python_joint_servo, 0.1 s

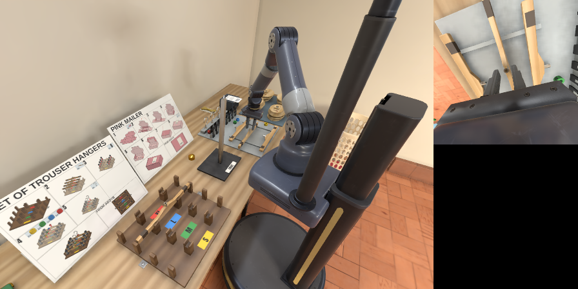R joints 32 55 89 3 38 40, 442 -227 80, -1 4 -100, 96 28 0, 27. Torso joints 544. Base. Camera -173 708 776, 55 -58 -60, -71 -71 4
arm.servo_j([0.551, 0.955, 1.562, 0.048, 0.660, 0.702])
arm.gripper.move(0.027)
torso.move(0.544)
base.move(0.000, 0.000, 0.000)

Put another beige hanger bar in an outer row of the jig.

arm.servo_j([0.550, 1.001, 1.557, 0.054, 0.611, 0.698])
